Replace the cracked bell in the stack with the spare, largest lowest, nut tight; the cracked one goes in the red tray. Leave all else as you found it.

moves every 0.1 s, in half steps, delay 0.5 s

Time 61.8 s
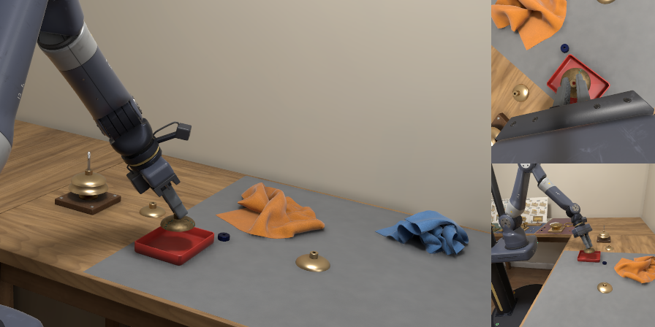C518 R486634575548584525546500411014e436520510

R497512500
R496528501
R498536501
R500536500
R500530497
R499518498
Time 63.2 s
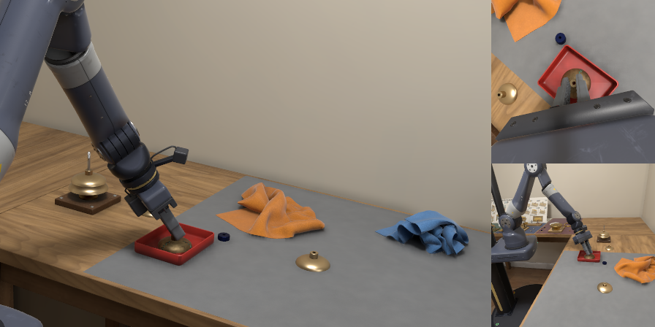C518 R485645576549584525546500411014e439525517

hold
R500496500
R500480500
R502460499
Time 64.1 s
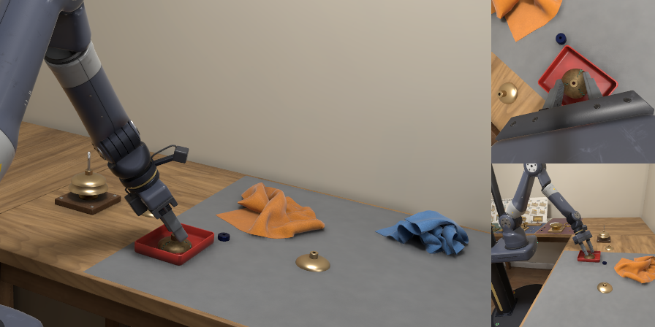C518 R485644576548584526547500412040e439524516

R599490488499514498500
R598496487502514499500
R598498487503514497500
R596500488500514497500
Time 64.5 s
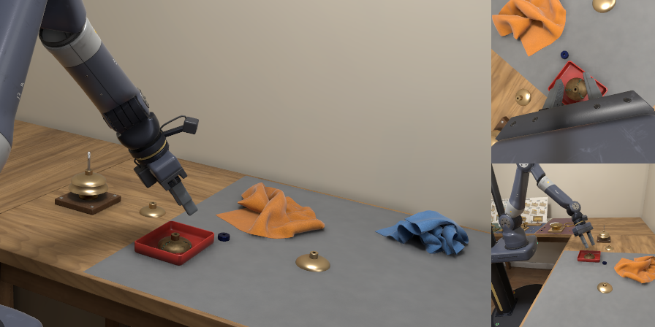C518 R492629575550583524544500410040e438519508

R598500487500514497500
R598502487500514497500
R592508489500514497500
R576524492500512497500
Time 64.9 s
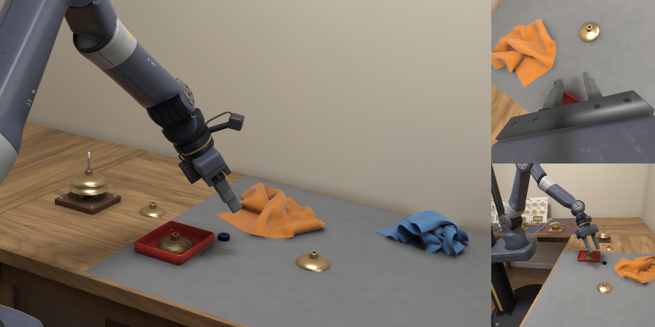C518 R513627572552583519534500406040e447522508

R553536492502508499500
R526536494
R507526496
R499512498
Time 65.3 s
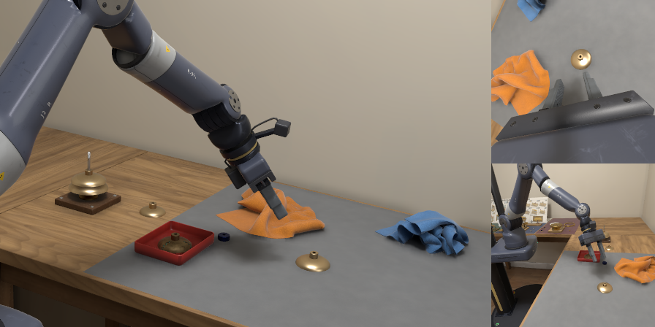C518 R534627570555582514524500403040e457529511

R499504498
hold
hold
hold
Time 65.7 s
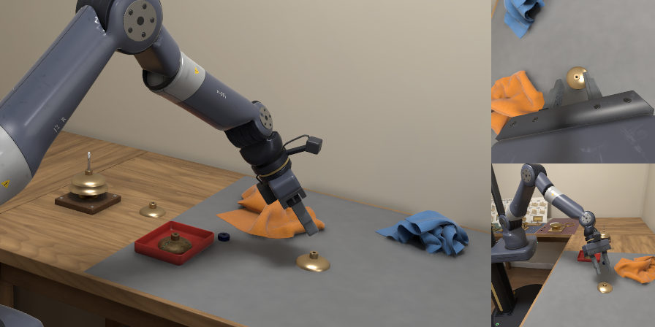C518 R547634569556582510518500402040e465537514

hold
hold
R497498500
hold
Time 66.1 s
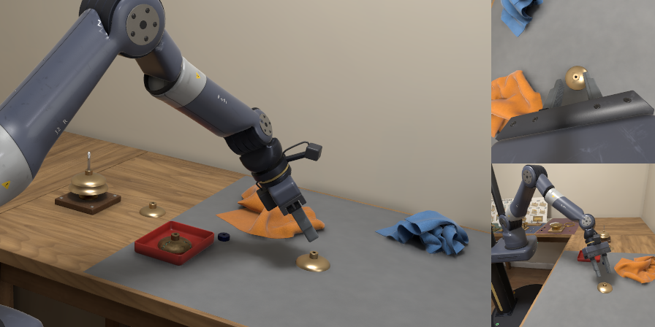C518 R547636569556582511518500402040e466537514

R497498500
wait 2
R510510500500502500500
R520524499
R522534498500502500500
R516532497500502500500
R507530496
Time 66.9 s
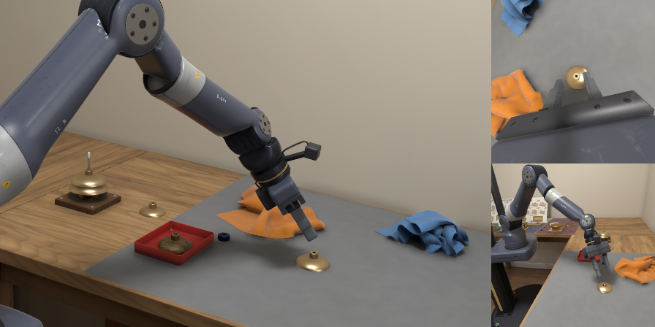C518 R547636569556582511518500402040e466537514

R502522499
R499512498
hold
R499500498
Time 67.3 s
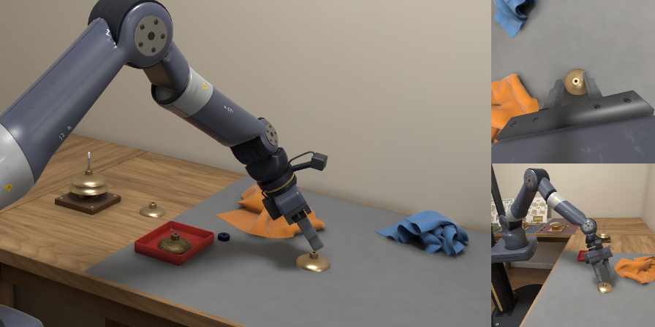C518 R551642569556582510516500401040e469541516

hold
hold
hold
R499498498500500500460
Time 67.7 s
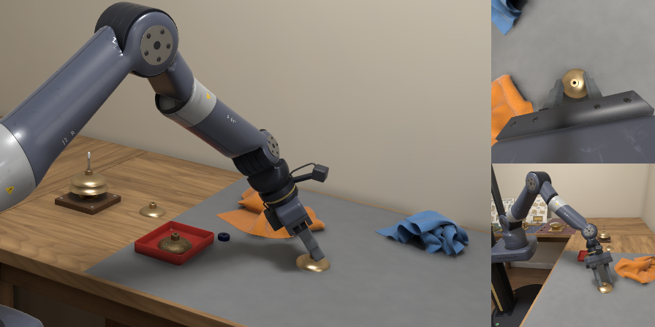C518 R551646569556582509516500401040e471545517

hold
hold
hold
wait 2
R497486500
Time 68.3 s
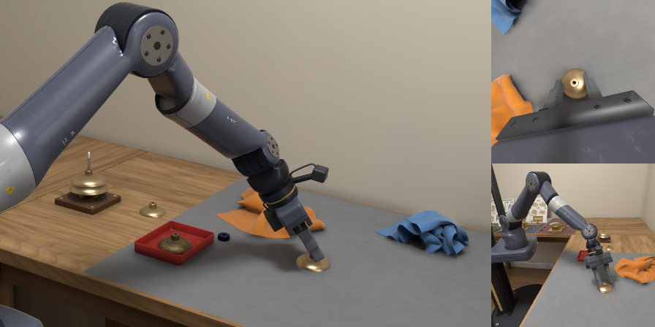C518 R551646569556582509516500401039e471545517

R491464502
R484436506500498500500
R478410508500496500500
R470398511500494500500
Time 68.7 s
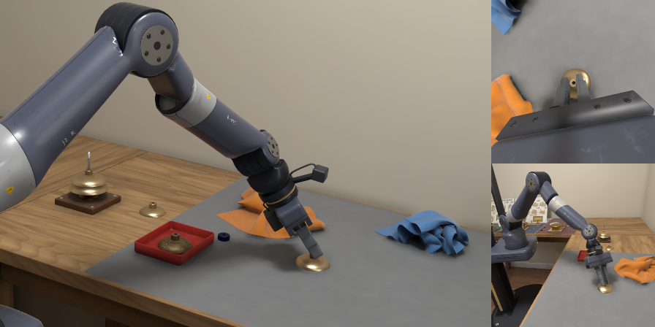C518 R551646569556582509516500401015e471545517

R462400516500492500500
R449410524500490500500
R431426533500486500500
R415448539500484500500
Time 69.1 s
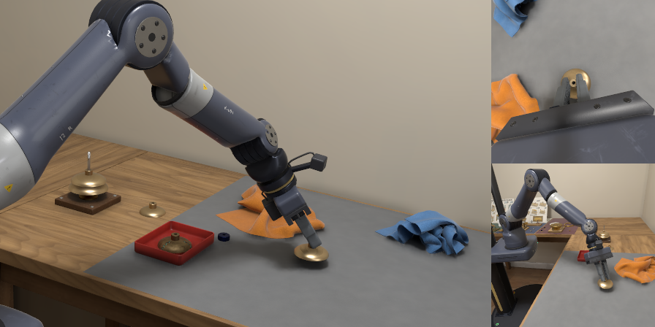C518 R550639570556582510517500401015e468540516

R406470544500482500500
R400484546500480500500
R400494546500480500500
R400498546501482502500
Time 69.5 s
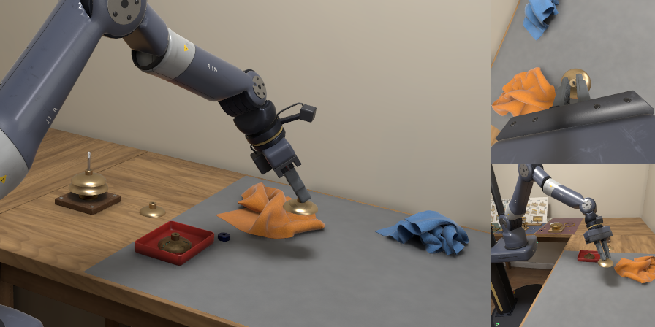C518 R541618573556582513523500403015e458529510

R399500547501482502500
R399500547500480500500
R398500546500478500500
R400500546500480500500
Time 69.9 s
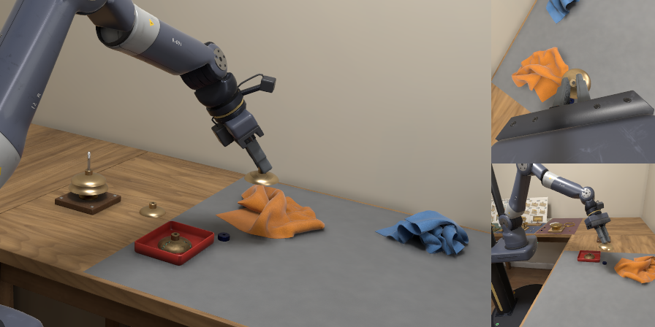C518 R521610583554582520536500407015e447523509

R398502546501480502500
R400502546501480502500
R400500546500478500500
R400502546500478500500
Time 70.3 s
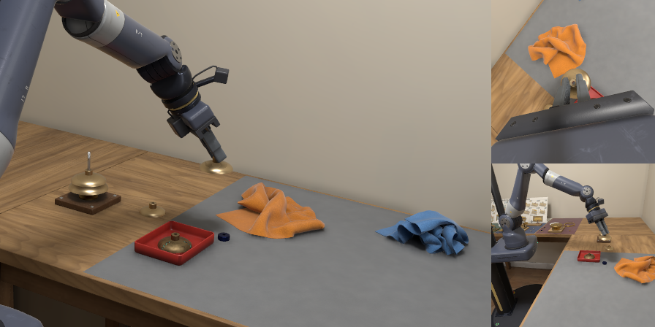C518 R499610593550582528549500413015e438520510

R398504546501480502500
R398504546501480502500
R399502544500478500500
R401502543500478500500
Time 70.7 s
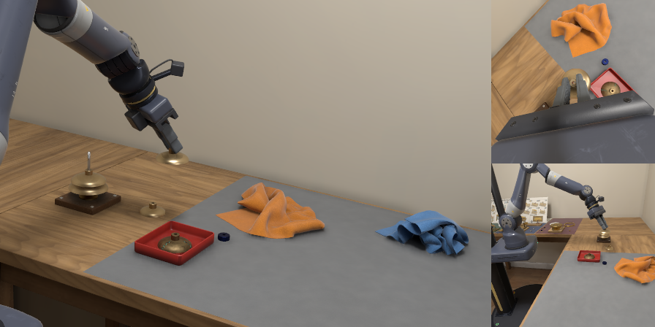C518 R477611604545582535561500421015e430520512

R407502541500480500500
R430506532501486502500
R463516515501492502500
R487516503
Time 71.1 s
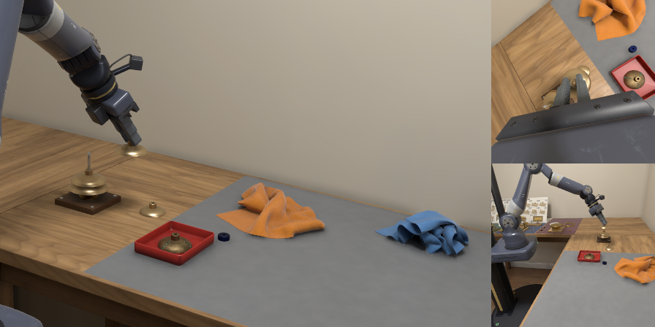C518 R455612614539582542573500431015e423521516

R497508500
R502502499
hold
hold
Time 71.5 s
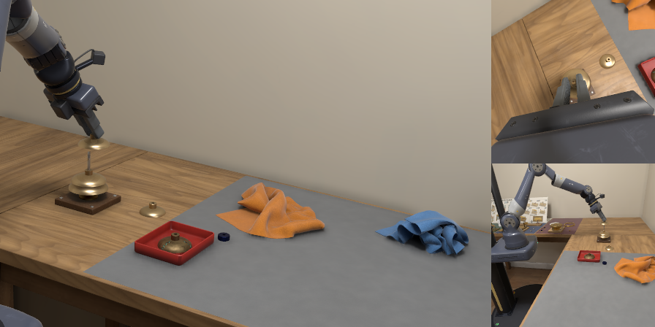C518 R435613622533582547582500442015e416524520

hold
hold
hold
R502496496
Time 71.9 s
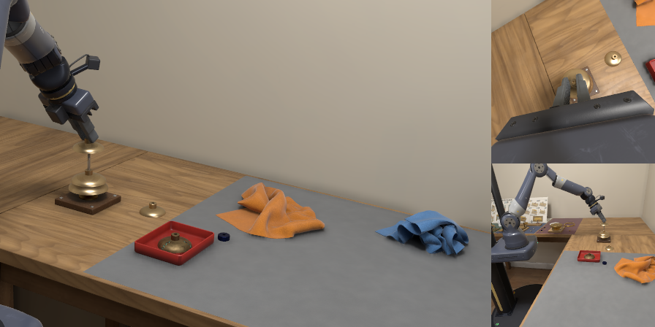C518 R433616623532582547583500444015e416525522

hold
R503498497
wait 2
R500510497
R500522497
R500524497
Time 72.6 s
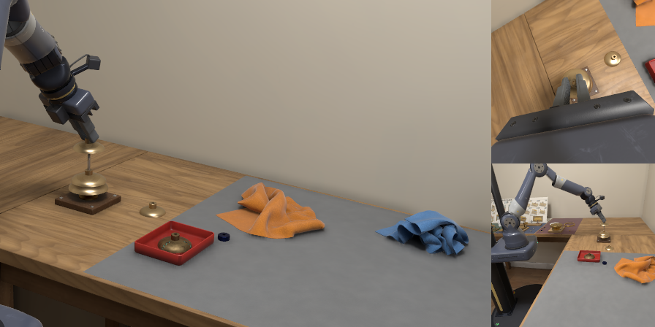C518 R433616623532582547583500444015e416525522

R500516497
R500508497
hold
R502498499
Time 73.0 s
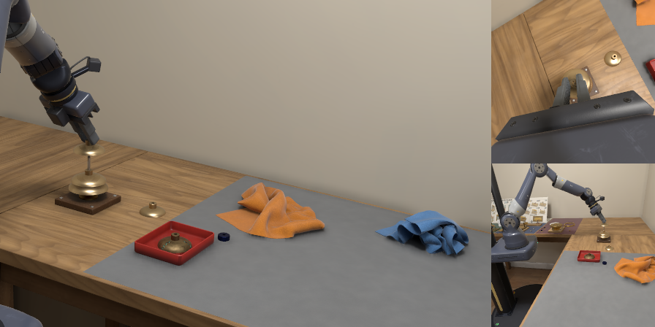C518 R433618623532582547583500443015e416526522

hold
R502500499
R500510497
R500520497
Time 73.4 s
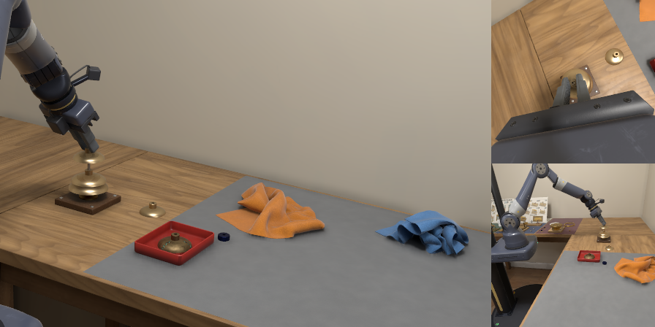C518 R433621623532582547583500444015e416527524

R500528497
R502532499
R502528499
R500518497
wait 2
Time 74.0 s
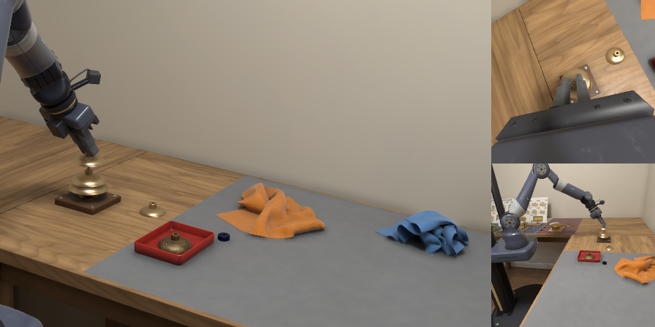C518 R433624623532582547583500444015e416528525

R502500499
hold
R502500499500500500525
hold
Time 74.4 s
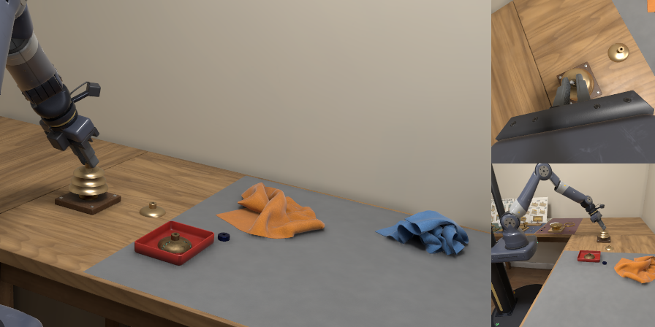C518 R433630623532582547583500444015e416530528

hold
hold
hold
hold
R500496497
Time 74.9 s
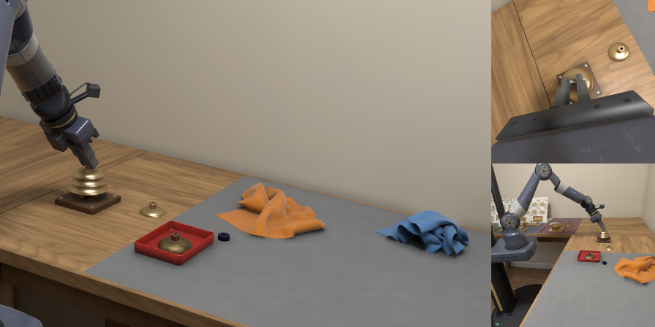C518 R433630623532582547583500444020e416530528

R499480493
R498462488
R511446485500502500500
R532444482500506500500
R564462483500512500500
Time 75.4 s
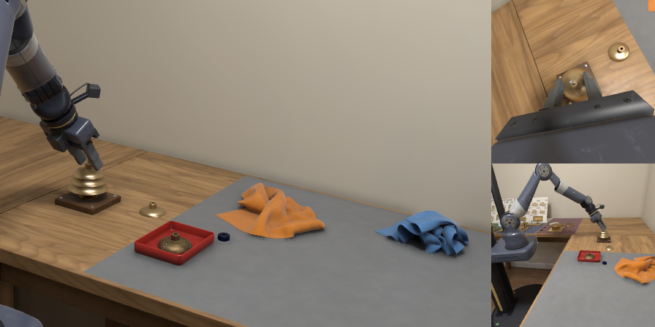C518 R433630623532582547583500444040e416530528

R587488486498516501500
R601502487498518501500
R596508488500518500500
R589526489502516499500
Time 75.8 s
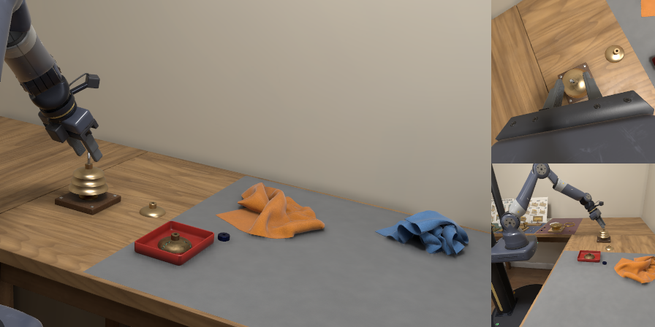C518 R434623621533582547582500443040e416527524

R578546490502514499500
R553562492500510500500
R530566496
R510550497500502500500
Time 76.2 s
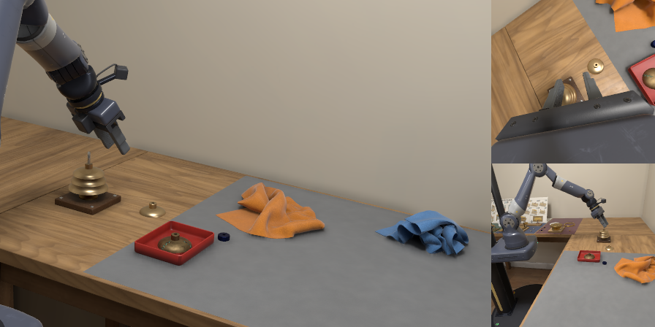C518 R451619619537582543576500435040e423525522

R503530497
R500514497
hold
hold
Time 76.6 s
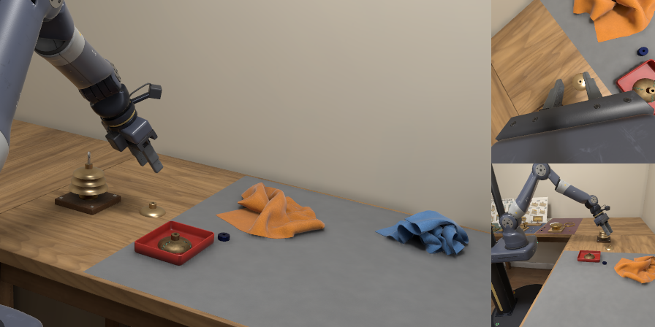C518 R467628617541582539568500427040e430530526

hold
hold
hold
R499498498
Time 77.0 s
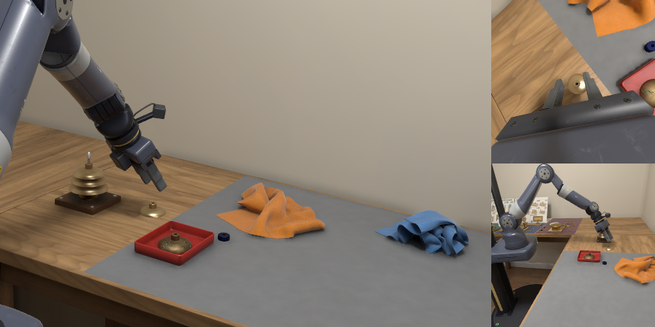C518 R469637617542582539568500427040e431534530

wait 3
R500514500
R500528500
R502534499
R502530499
R500526497
R499520498
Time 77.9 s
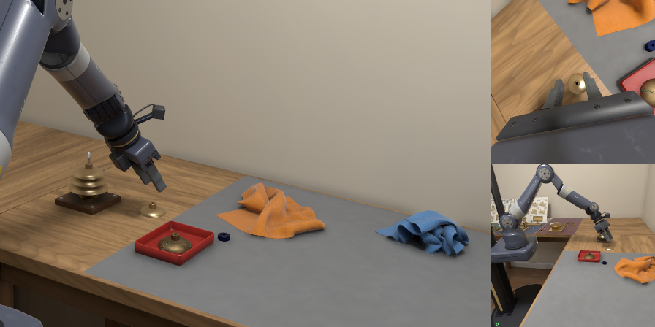C518 R469637617542582539568500427040e431534530

R499512498
R500504497
hold
hold
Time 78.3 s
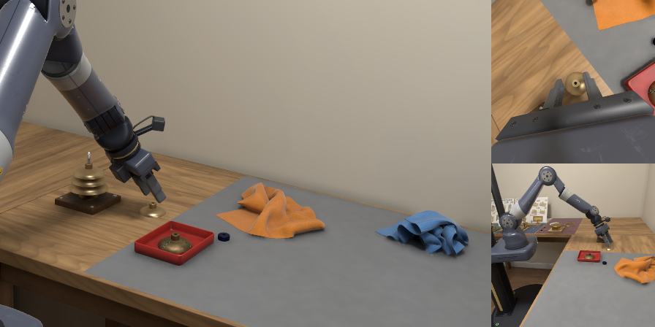C518 R469644617542582538568500427040e432538533

hold
R502498499500500500460
hold
hold
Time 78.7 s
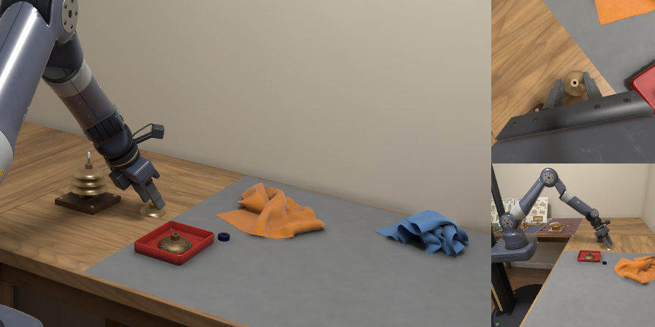C518 R469647617542582539568500427040e432539535

hold
hold
hold
R499486498
R499464498
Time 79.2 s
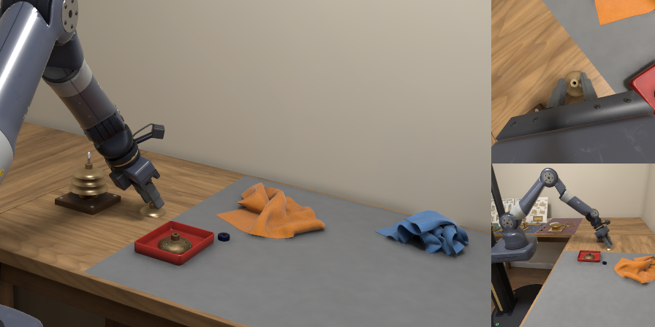C518 R469647617542582538568500427026e432539535

R500436497
R500410497
R496396498
R486396501500498500500
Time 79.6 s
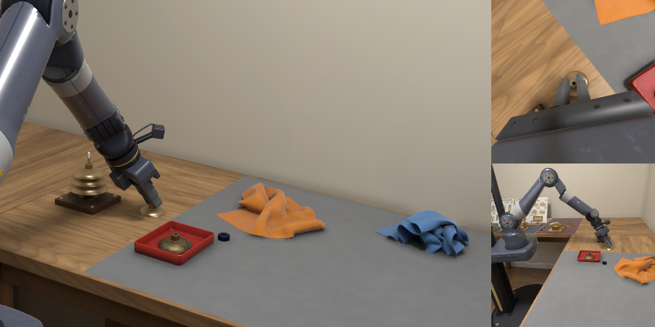C518 R469647617542582539568500427015e432539535

R464408506500494500500
R435428509500488500500
R413454514500484500500
R399480516500480500500
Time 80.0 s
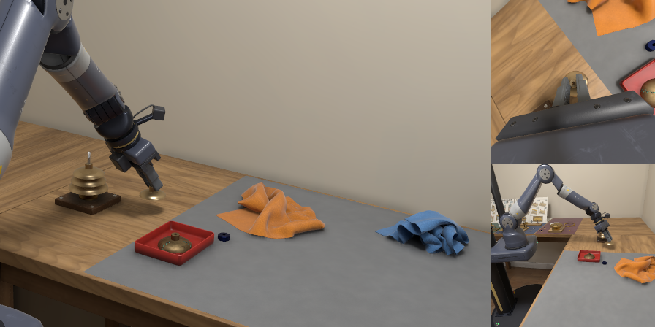C518 R469634617542582539568500427015e431533529

R397500517500480500500
R402506516500482500500
R426510511500486500500
R460516505501492502500
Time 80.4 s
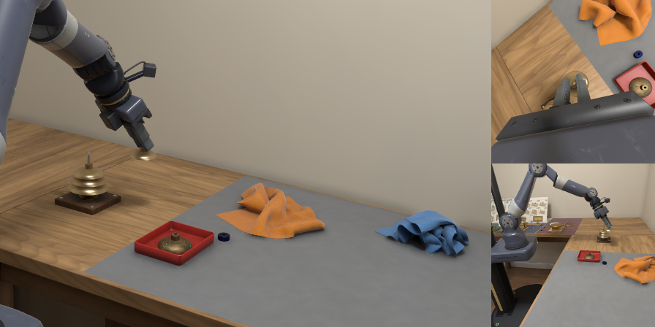C518 R461615618540582541571500430015e426525521

R487518500
hold
hold
R502498499
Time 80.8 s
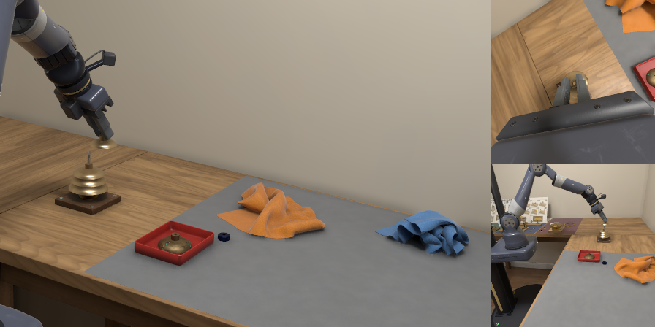C518 R439613622534582545580499441015e418524521

hold
hold
hold
R502508499
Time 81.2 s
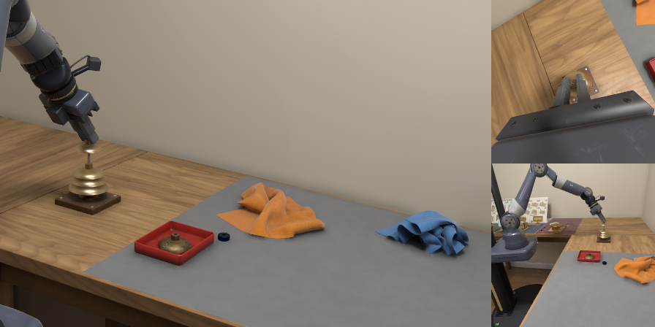C518 R433616623532582547583500444015e416525522

R503520497
R503522497
R500516497
hold
R500500497
hold
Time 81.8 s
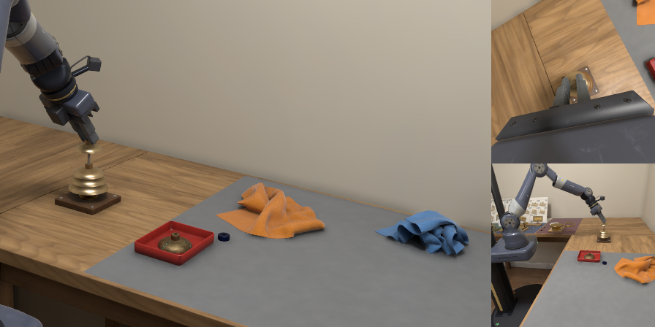C518 R433617623532582547582500443015e416526522

hold
R502510499
R502522499
R500526497
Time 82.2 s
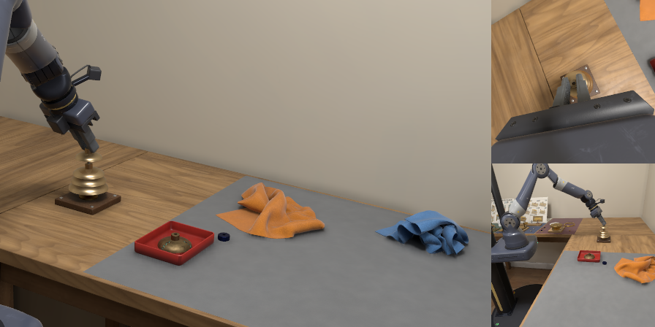C518 R433621623532582547582500443015e416527524

R500518497
R500510497
hold
hold
R500500497500500500527
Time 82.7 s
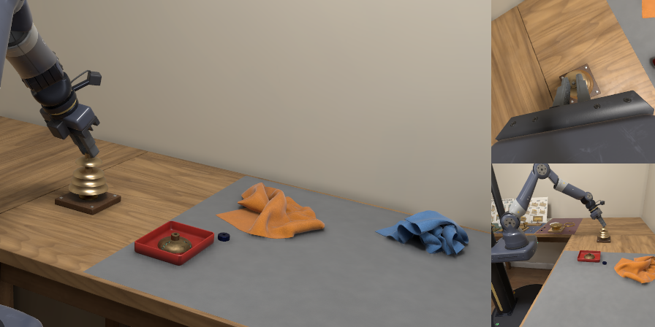C518 R433624623532582547582500443015e416528525

hold
hold
hold
R502498499
hold
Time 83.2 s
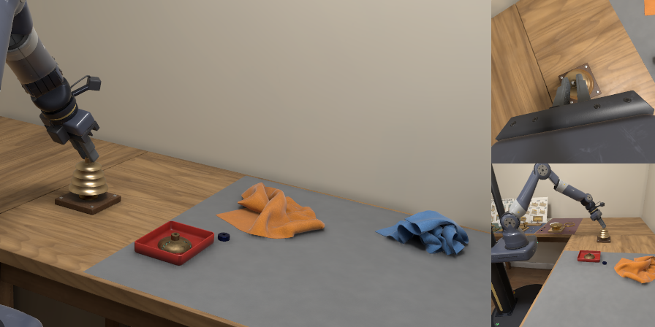C518 R433626623532582547582500443015e416529526

R499488496
R495468488
R503448479498500501500
R524436472494504505500
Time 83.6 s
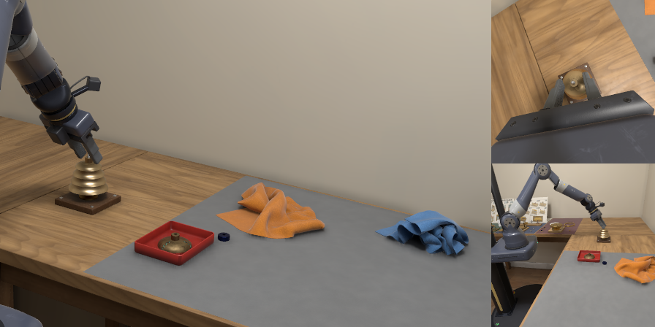C518 R433626623532582547582500443042e416529526

R553448467488508507500
R579472461485510510500
R594492456483512514500
R598498455483512514500
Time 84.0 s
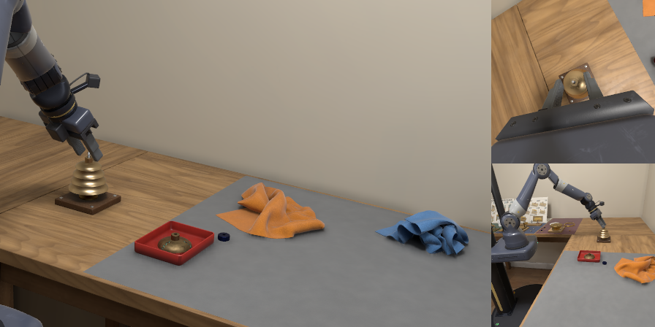C518 R433624622532582547582500443042e416528524

R596498457483512514500
R596500457483512514500
R595502455484512516500
R595502455484512516500
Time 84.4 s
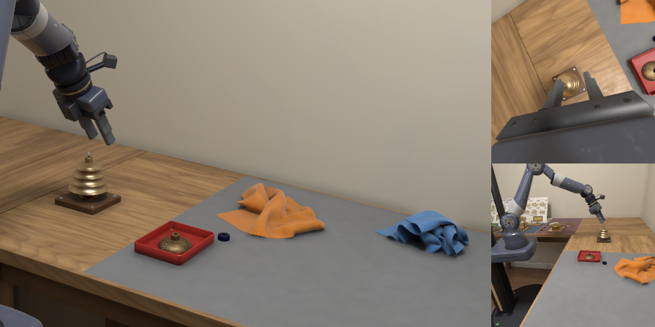C518 R443614616530587539580500440042e421523518

R596500457484512516500
R594504456484512516500
R594512456486512514500
R591524459487512516500
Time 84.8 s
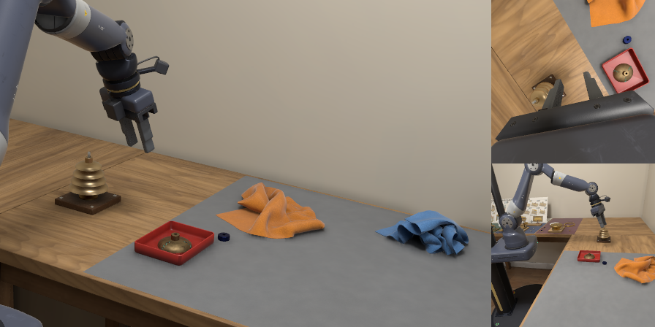C518 R465613607523594525574500433042e431523517

R579544463489510515500
R561568470490508510500
R542582478492506506500
R528586487495504504500
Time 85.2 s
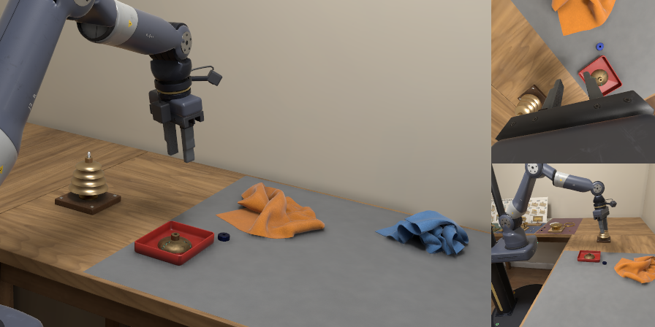C518 R486614597512599512567500426042e443528519

R516572492
R506548495
R500524497500500500500
R499510498
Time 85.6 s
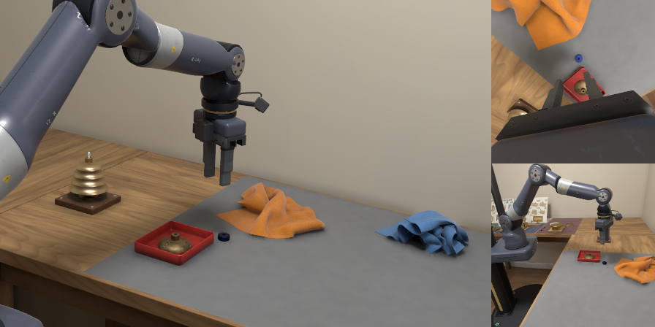C518 R503624590502600502562500421042e456537522

hold
hold
hold
R500512500
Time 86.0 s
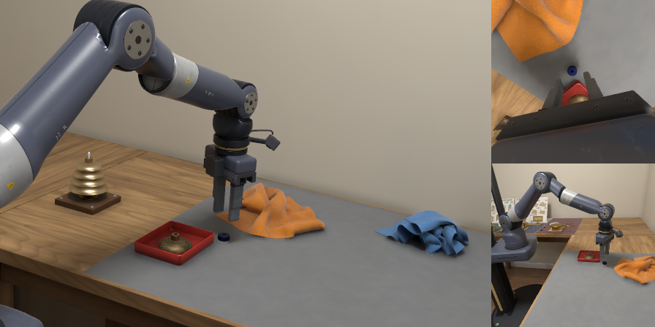C518 R507640588500600500560500420042e462545526

R498526501
R498532501
R498530501
R499526498
R499516498
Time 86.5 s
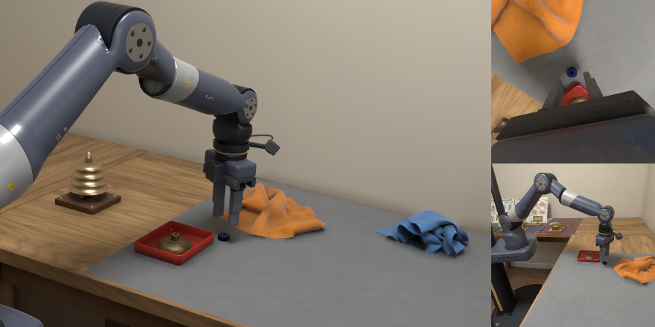C518 R507641588500600500560500420042e462546526

R499510498
R499506498
hold
R500500497
